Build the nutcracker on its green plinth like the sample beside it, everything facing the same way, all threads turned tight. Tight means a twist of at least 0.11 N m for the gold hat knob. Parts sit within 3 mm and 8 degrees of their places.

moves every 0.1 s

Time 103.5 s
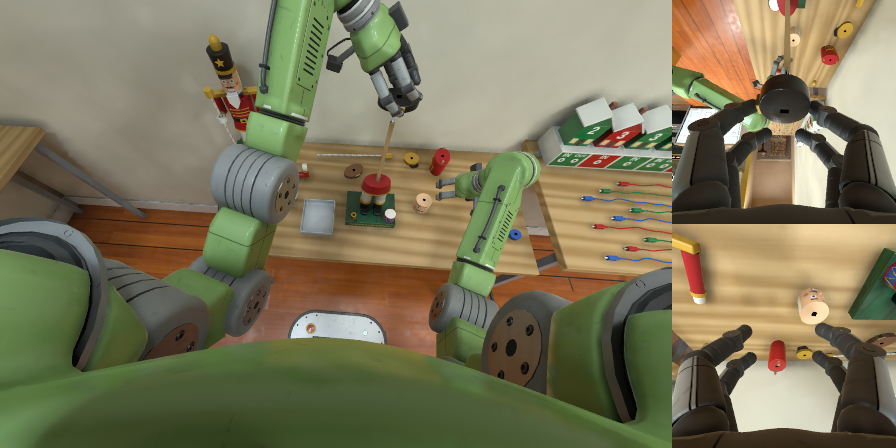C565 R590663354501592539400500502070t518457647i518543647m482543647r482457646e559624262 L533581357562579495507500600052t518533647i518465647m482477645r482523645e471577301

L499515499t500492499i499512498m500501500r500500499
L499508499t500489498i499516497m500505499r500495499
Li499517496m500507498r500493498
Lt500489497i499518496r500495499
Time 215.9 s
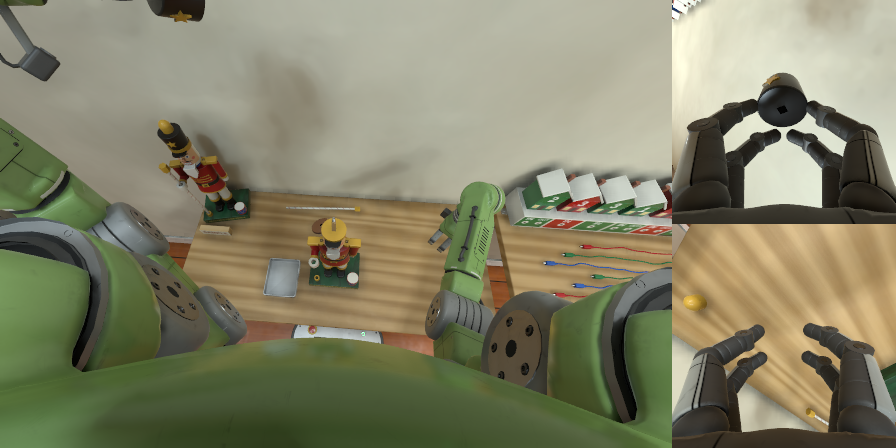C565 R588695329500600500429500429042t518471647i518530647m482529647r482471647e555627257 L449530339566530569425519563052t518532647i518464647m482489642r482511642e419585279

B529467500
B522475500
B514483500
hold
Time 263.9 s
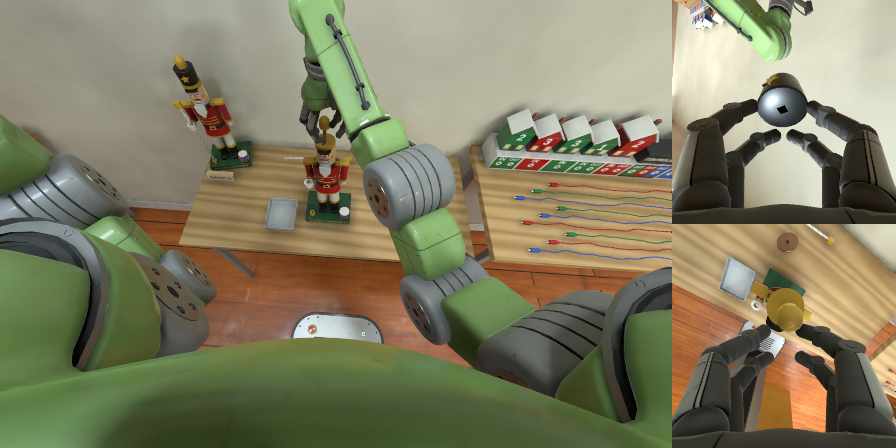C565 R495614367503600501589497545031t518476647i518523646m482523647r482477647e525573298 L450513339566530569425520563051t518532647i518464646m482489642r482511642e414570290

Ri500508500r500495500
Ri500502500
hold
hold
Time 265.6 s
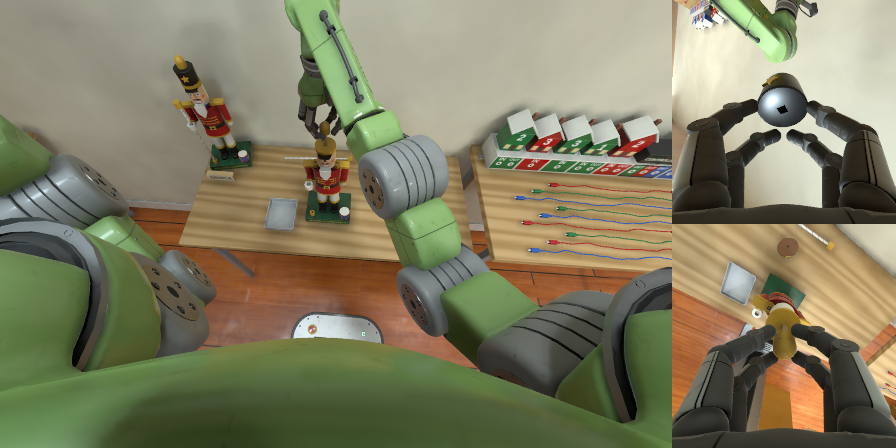C565 R493615370503600501589497545014t518484647i518515647m482515647r482486647e523572302 L450513339566530569425520563051t518532647i518464646m482489642r482511642e414570290

R501499499t500505500i500494500m500495500r500506500
Rt500505500i500494500m500495500r500506500
Rt500505500i500494500m500495500r500506500
Rt500505500i500494500m500495500r500506500
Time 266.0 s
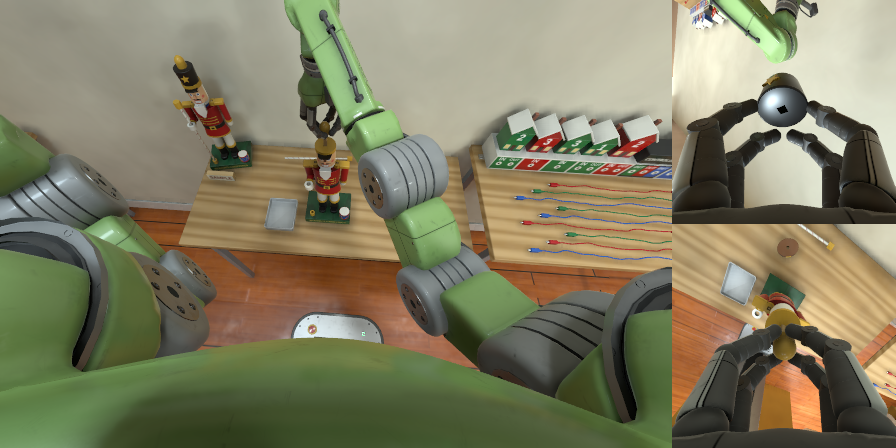C565 R493615370503600501589497545001t518491647i518509647m482510647r482492647e523572302 L450513339566530569425520563051t518532647i518464646m482489642r482511642e414570290

Rt500505500i500495500m500495500
Rt500502499i500496498m500497499r500504498
R502499498t500513494i500481490m500482491r500520490
Rt500522487i500468479m500469480r500532479
Rt500526484i500463474m500464475r500537473
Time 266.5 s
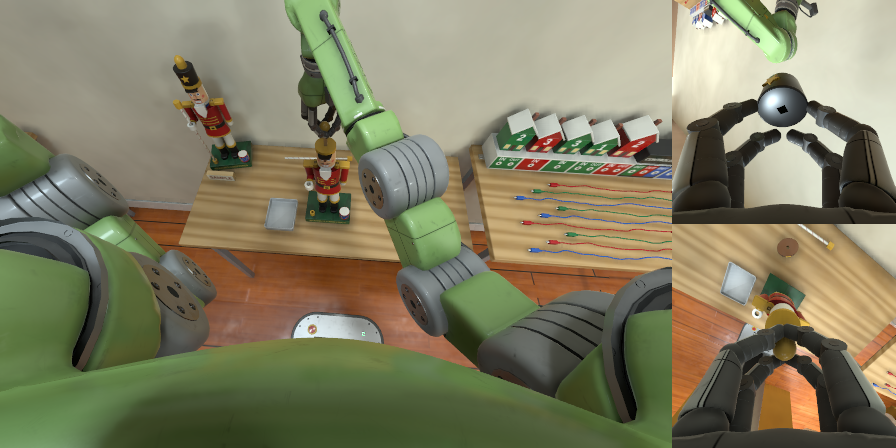C565 R493615370503600501589497545000t518497645i518504646m482504645r482497646e523573302 L450513339566530569425520563051t518532647i518464646m482489642r482511642e414570290

Rm500467477
hold
Rr500535475
hold
hold
Rr500535474
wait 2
R501499498501498500500
R501499498501489500500
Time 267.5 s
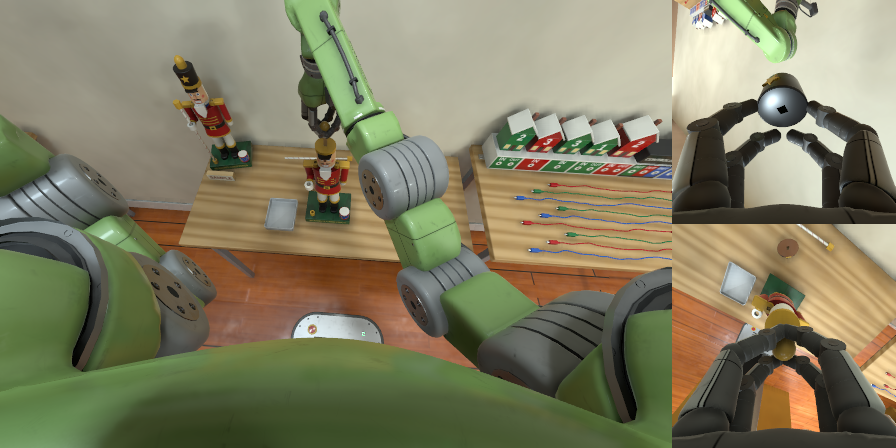C565 R493615370503600502588497548000t519497645i518503646m482503644r482496646e523573301 L450513339566530569425520563051t518532647i518464646m482489642r482511642e414570289

R501499498500479500500
R501499498500474500500m500469478r500537473
R501499499500472500500r500537473
R501499499500472500500
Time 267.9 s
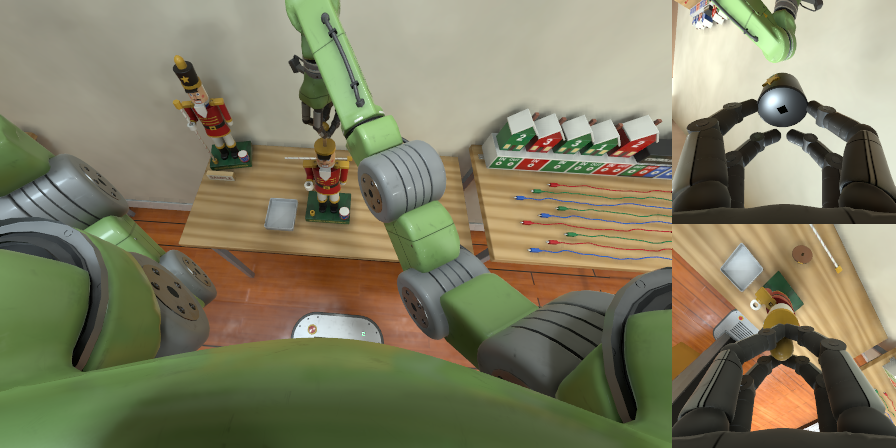C565 R493615370502600502564497577000t519497645i518505646m482502644r482494647e523575302 L450513339566530569425520563051t518532647i518464646m482489642r482511642e414570290

R501499498500472500500
R501499498500472500500
R501499498500472500500r500539472
R502499498500473500500
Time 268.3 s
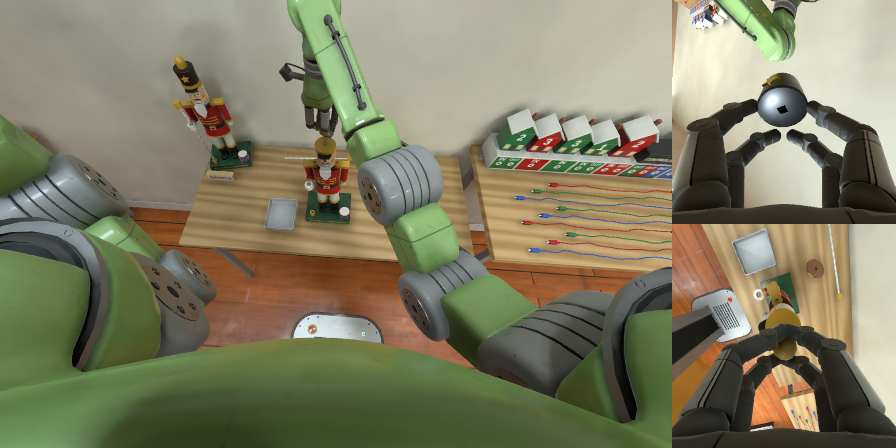C565 R493615370501600503534497594000t519499644i518505646m482502644r482493648e523577302 L450513339566530569425520563051t518532647i518464646m482489642r482511642e414570289

R502499498500473500500m500470479e501500501
R501499499500473500500
R501499499500472500500
R501499498500472500500t499519488e501500503
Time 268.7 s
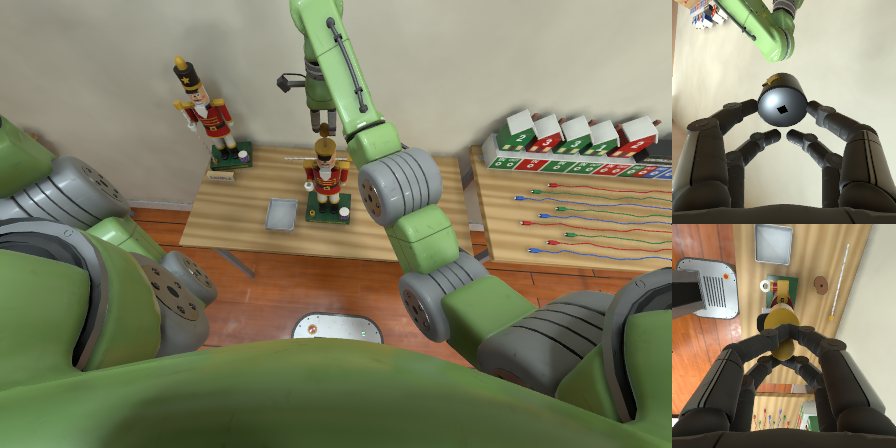C565 R493616370500600503490497599000t519500643i518506648m482501643r482494648e523579302 L450514339566530569425520563051t518532647i518464646m482489642r482511642e414571289

R501499498500472500500
R502499498500473500500i500462472
R502500498500470500500
R502500499500459500500
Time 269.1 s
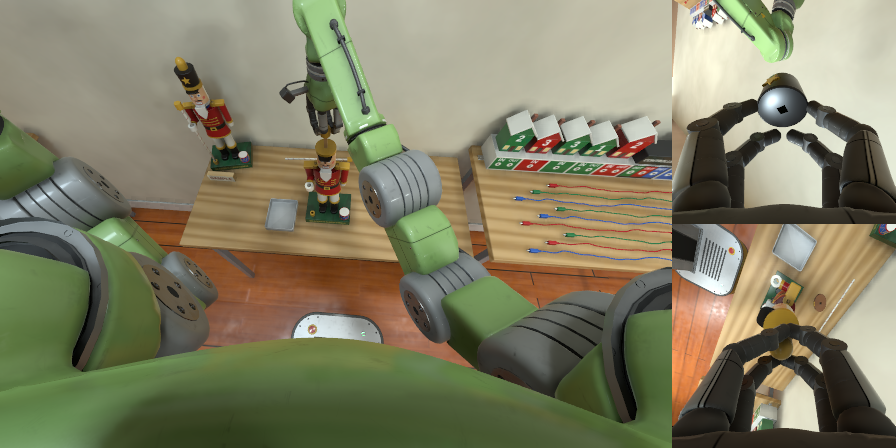C565 R493616370499600503449497586000t520500643i518508648m482501643r482494648e524580302 L450514339566530569425520563051t518532647i518464646m482489642r482511642e414572289

R501500499500448500500i500460471
R501499499500442500500
R501499498500440500500
R501499498499439500500
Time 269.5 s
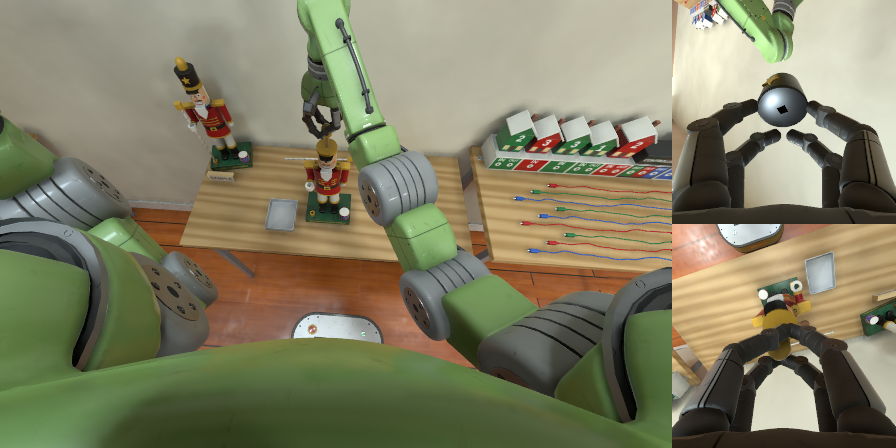C565 R493616370497600501402497520000t520501643i518508648m482500643r482495647e524583304 L450514339566530569425520563051t518532647i518464646m482489642r482511642e414571289

R502499499500439500500
R502499499500440500500
R502499499500440500500
R501500499500440500500
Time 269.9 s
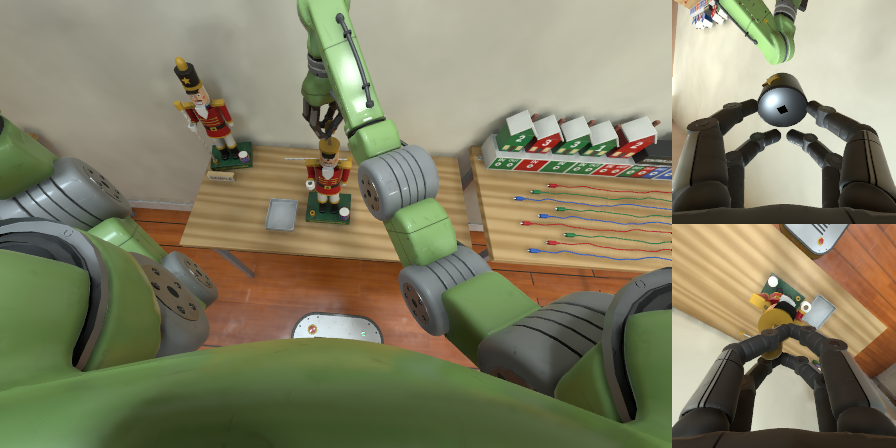C565 R493616370498600498421497439000t519501643i518508648m482501643r482494648e524581305 L450514339566530569425520563051t518532647i518464646m482489642r482511642e414571290

R501500499500440500500
R501499498500440500500
R501499498500440500500
R501499498500440500500
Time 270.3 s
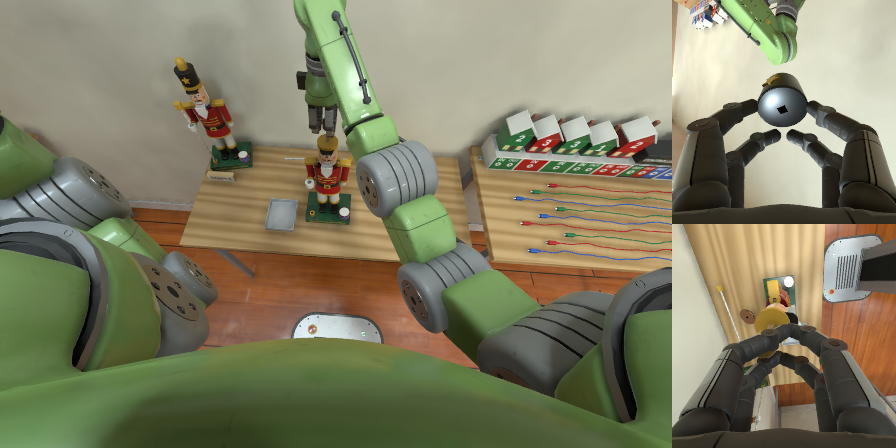C565 R493616370500600497495497400000t519501643i518508648m482501643r482493648e523579306 L450514339566530569425520563051t518532647i518464646m482489642r482511642e414571289

R501499498500439500500
R500499499500439501500 Li501520496
R499499499500440501500
R499500499500440500500
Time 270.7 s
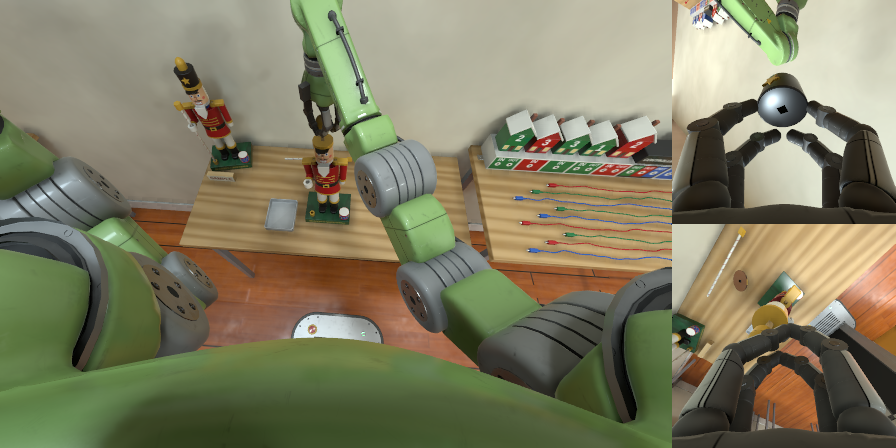C565 R493616371502600498573497432000t519501643i518508648m482501643r482493648e522579306 L450514339566530569425519563051t518532647i518464646m482489642r482511642e413572290

R500500498500443500500
R500501498500464500500
R501501499500486500500t499515490i500463475m500475483r500536474
Rt499509494i500472483m500483489r500527482
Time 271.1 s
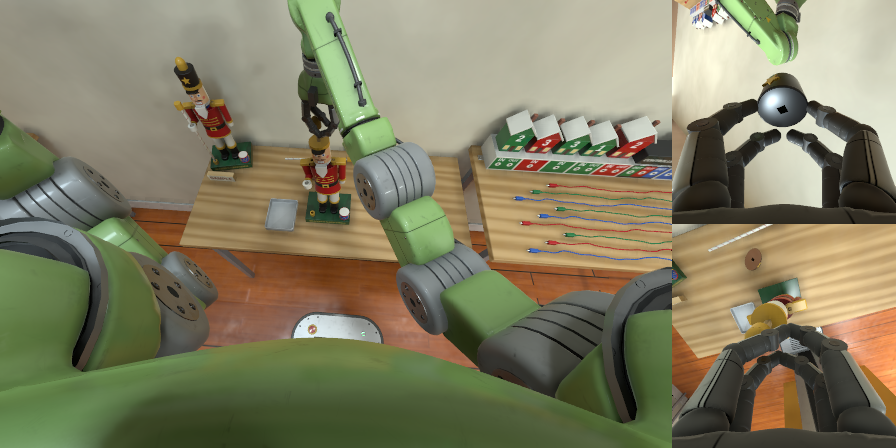C565 R493615371503600499595497469000t519501643i518508648m482501643r482493648e522579305 L450514339566530569425520563051t518532647i518464646m482489642r482511642e414572290

R501501498t499502498i500482490m500493496r500518490
Rt500495501i500493496m500503501r500507496
Rt500495501i500494497m500504501r500506496
Ri500495497
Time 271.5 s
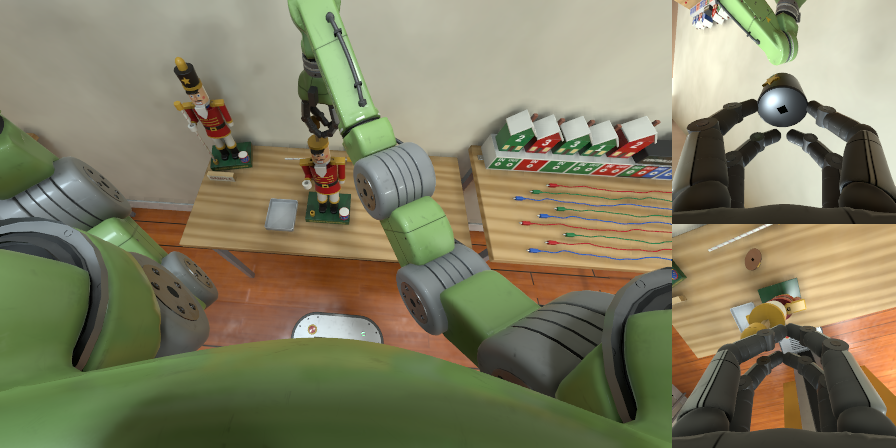C565 R493615370503600499595497469000t519497643i518508648m482506644r482494647e522579305 L450514339566530569425520563051t518532647i518464646m482489642r482511642e414572290

Rr500505498
Rt500497501i500495498
hold
R503501497500500500500r500503498
R505501494
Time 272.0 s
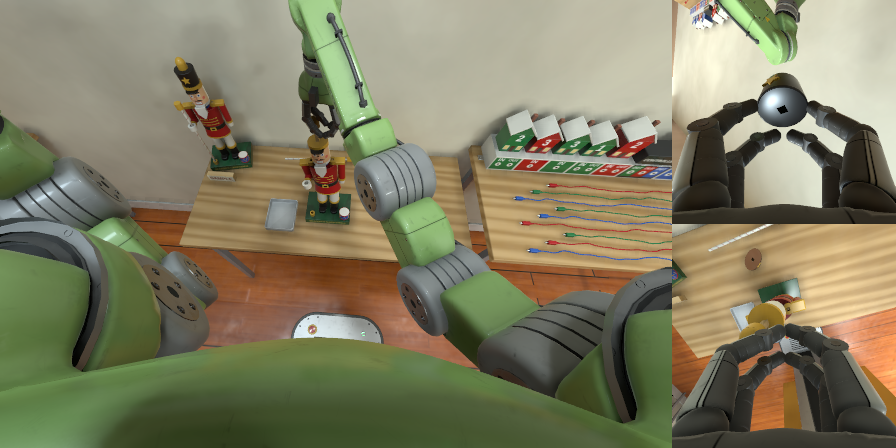C565 R493615370503600500595497470000t519495643i518507647m482507645r482494646e522580305 L450514339566530569425520563051t518532647i518464646m482489642r482511642e414572289

R507501493i500496498r500503498
R508501493501501501500
R507500494
R507500493
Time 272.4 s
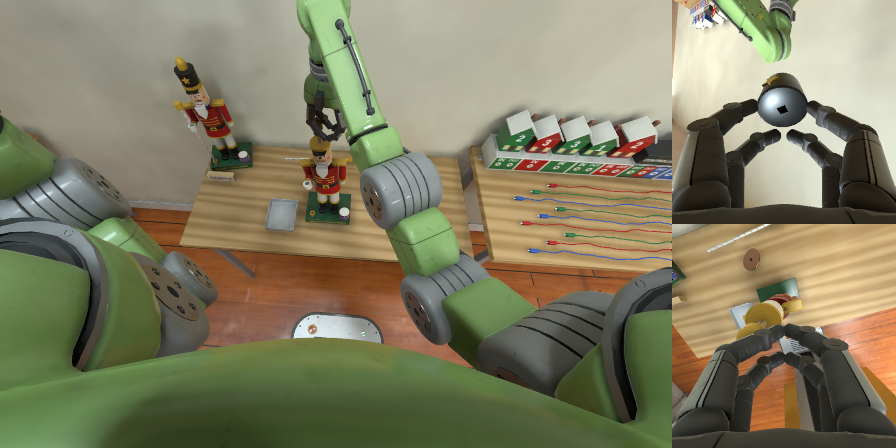C565 R496616368502600501595499469000t519494644i518507647m482507645r482494646e524581302 L450514339566530569425520563051t518532647i518464646m482489642r482511642e414571289

R507500493500500500500
R507500494501500500500
R507499494
R507499494501500500500
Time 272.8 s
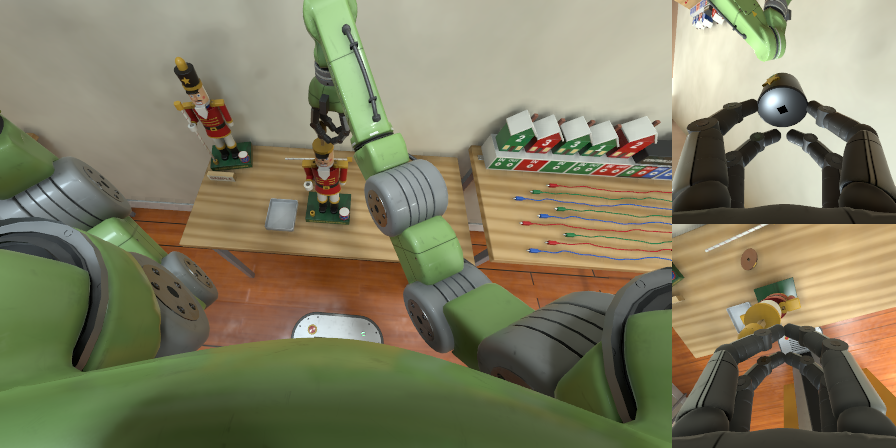C565 R498616366502600502595499469000t519494644i518507647m482507645r482494646e526582299 L450514339566530569425520563051t518532647i518464646m482489642r482511642e414571289

R507499494t499500500i500496498
R507498494501500501500
R506494495502500501500
R504489497503500501500
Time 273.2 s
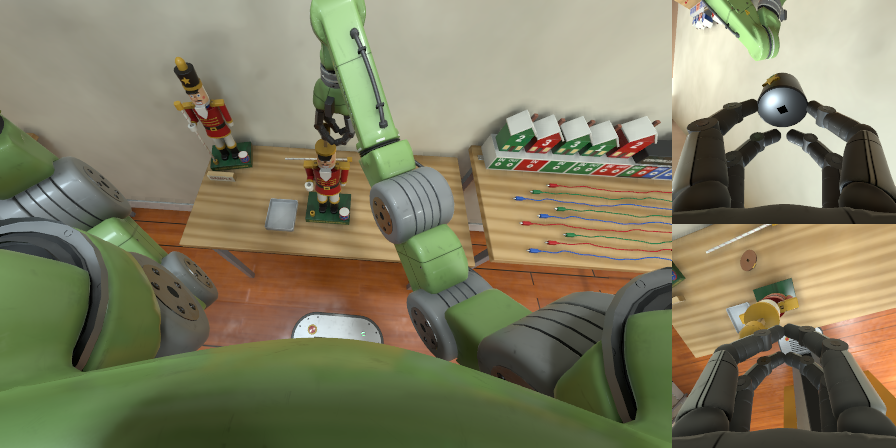C565 R500614364501600504595501469000t518494644i518507647m482507645r482494646e528583296 L450514339566530569425520563051t518532647i518464646m482489642r482511642e414571289

R502485498504500502500
R502485497504500502500t500493502i500501501m500505502r500498501
R503485497504500502500t500496502m500502502r500499501
R503486498504500502500t500497502
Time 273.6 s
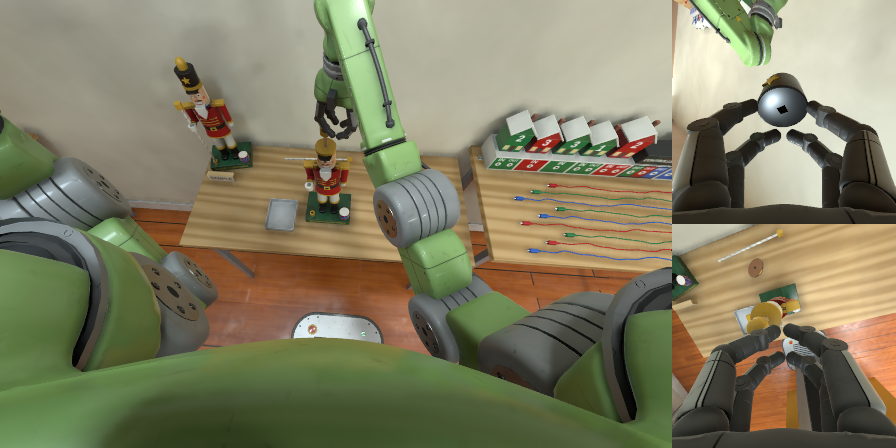C565 R501608364498599510595506469002t518489645i518507648m482510646r482493647e529581294 L450514339566530569425520563051t518532647i518464646m482489642r482511642e414571290

R502492498i500499500m500499500
Rt500501501m500497500r500501500
R501499499t500502500i500498499m500497500
Rt500503500m500497500r500502500
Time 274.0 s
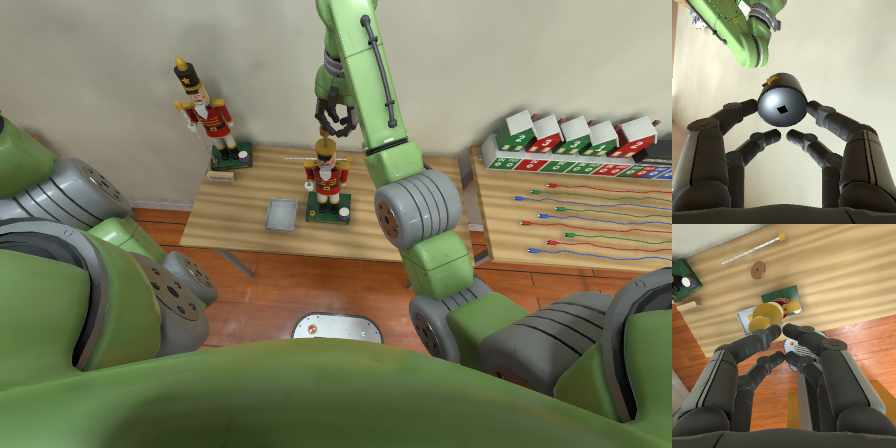C565 R501607364497599511595506469000t518490646i518506647m482508647r482493647e529581294 L450514339566530569425520563051t518532647i518464646m482489642r482511642e414571290

Rt500504500m500497500
R501494498i500499500 L501494498
R501486498t500500499i500498499m500499499r500503499e500486500 L502485498e500487501
R501478498t500504498i500491497m500493497r500509496e500479501 L502478498e501479501
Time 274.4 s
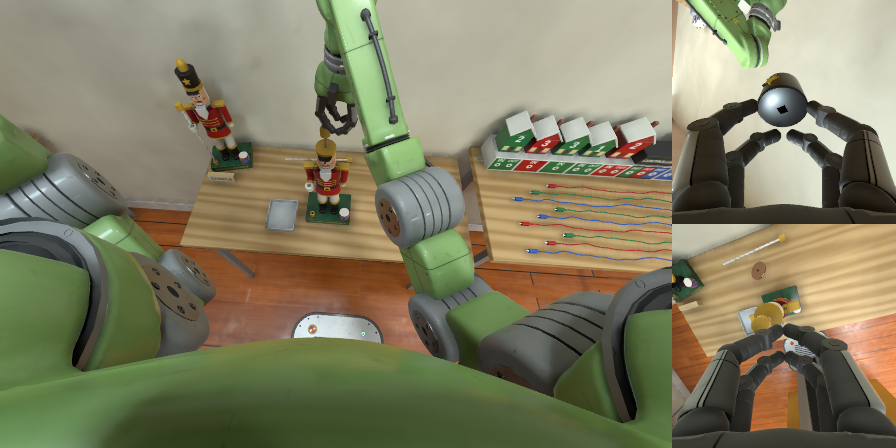C565 R501606364497599511595506469000t518492646i518506647m482507647r482494648e530581294 L450512339566530569425520563051t518532647i518464646m482489642r482511642e414571290

R501475498t500507497i500486494m500487495r500514494e499476501 L502475497e501476501
R501478498i500489495m500489495r500512494e499479501 L501478497e501479500
R501483498t500503499i500495498m500494498r500506498e499484501 L501482498e501484500
R501492499e500493501 Le501493501
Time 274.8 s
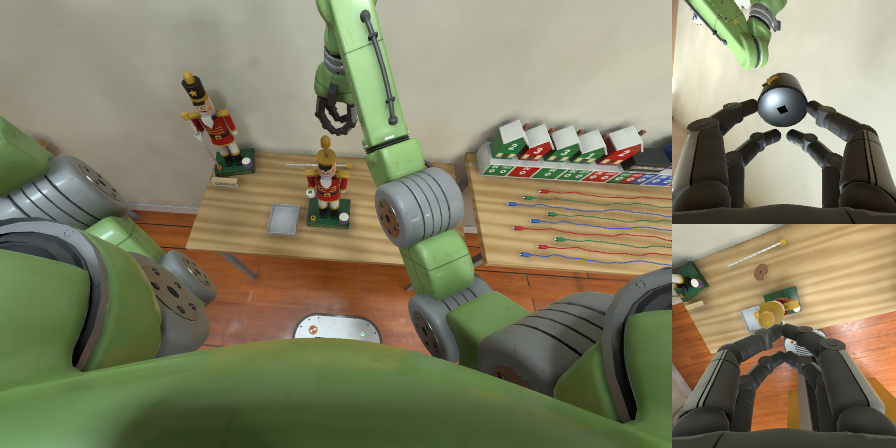C565 R501606364497599512595506469000t518492646i518504647m482507647r482495647e529580294 L450513339566530569425520563051t518532647i518464646m482489642r482511642e414571290

Rm500495497r500505497
Rt500502498m500495497
Ri500495497
Lt500486497i501520496
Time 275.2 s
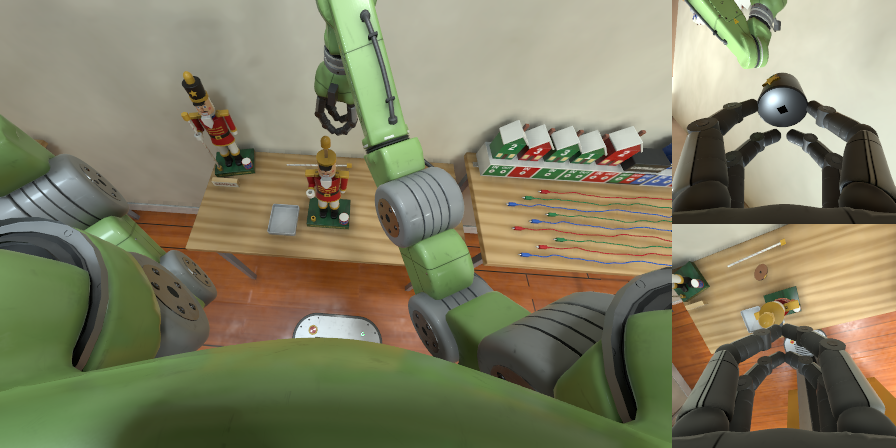C565 R501606364497599511595506469000t518491646i518504646m482507646r482494647e530580294 L450513339566530569425520563051t518532647i518464646m482489642r482511642e414570289

R501499498500504500500i500496498m500496498r500505498 Li501520496
R497501500499524502500t500498500i500503500m500502499r500498499e498493501 Li501520496
R492502503498546505500t500488500i500515500m500513500r500486500 Li501520496
R491502506498558506500t500482500i500522500m500520500r500479500 Li501520496
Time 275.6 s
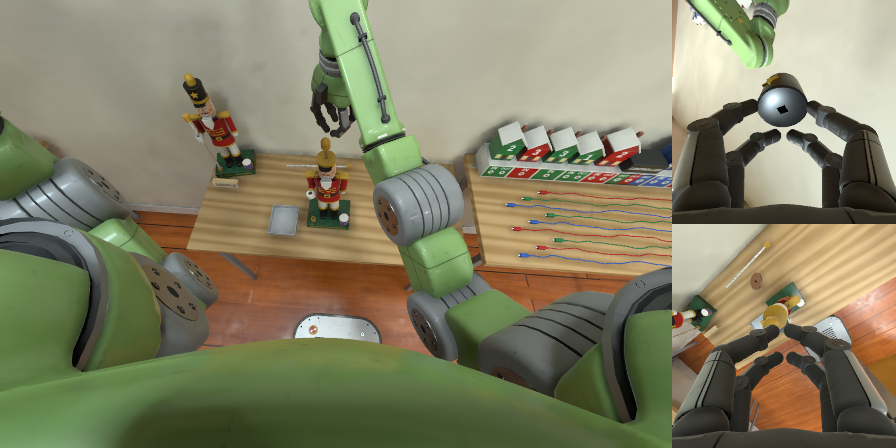C565 R498608366498599510572509432011t518484646i518512646m482513646r482488646e529578294 L450514339566530569425520563051t518532647i518464646m482489642r482511642e414572289

R492504507498560506500t500485501r500481501e495491508 Li501520496
R493503508498560506500r500489500e495496510 Li501520496
R495503508498560506500e495499512 Li501520496
R498503508498560506500m500501500r500499500e496500512 Li501520496
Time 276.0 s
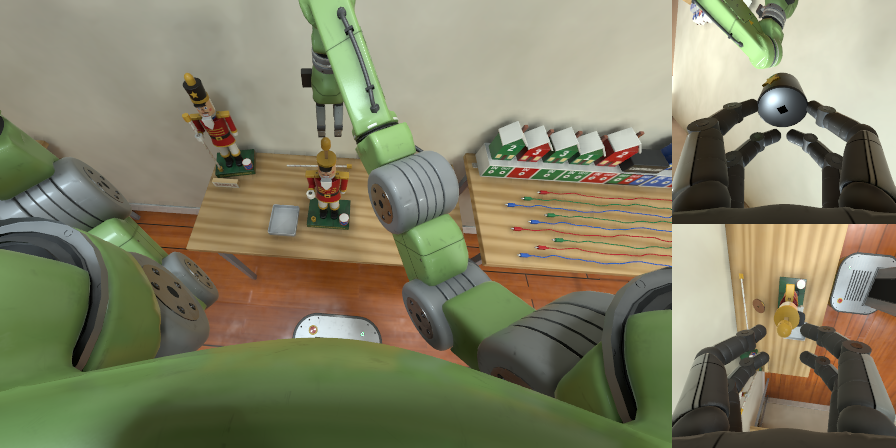C565 R496610369498600509494508401037t518473647i518526646m482527646r482473647e527575297 L450514339566530569425520563051t518532647i518464646m482489642r482511642e414571289

R500503508498560505500e497500512 Li501520496
R502503507498560505500t500501500i500499500m500499501r500501500e498499511 Li501520496
R503503506498560504500e499499510 Li501520496
R505504505498560504500e500500508 Li501520496
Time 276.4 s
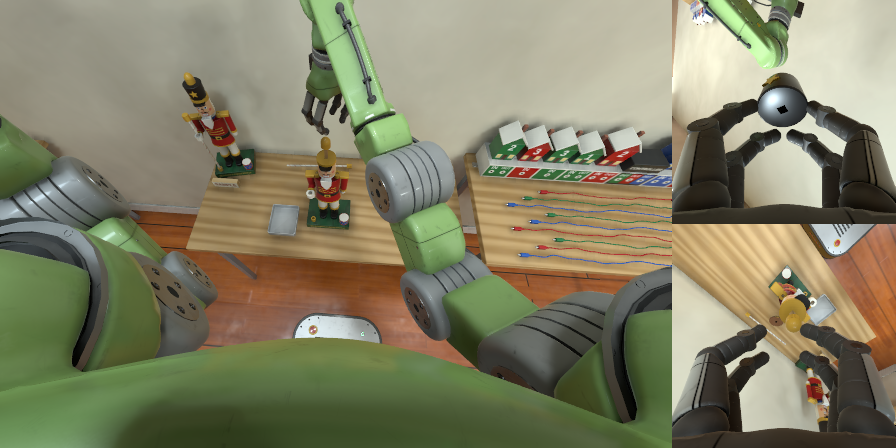C565 R496611372498600507427503432036t518474647i518526646m482527647r482474647e526575301 L450514339566530569425520563051t518532647i518464646m482489642r482511642e414571289

R506504504498561504500m500499500e501500507 Li501520496
R507504501498561504500e502500504 Li501520496
R506504499498560503500e502501502 Li501520496
R506504497498560503500e502502501 Li501520496
